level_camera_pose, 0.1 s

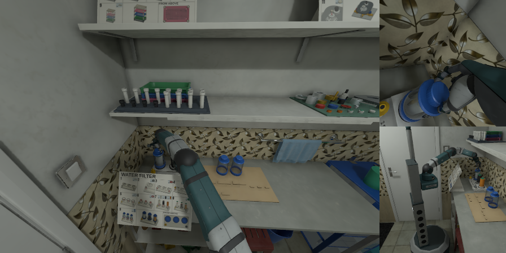R -245 646 746, 0 100 0, -47 0 88, 20, tips -4 22 124, 33 69 125, 7 44 69. Base. Camera 847, 0 50 86, 100 0 0
R439661437500600500453500588020t500500500i500500500m500500500 B500500500

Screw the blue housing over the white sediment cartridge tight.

R439661437500600501453500588008t512505500i491495498m500500499
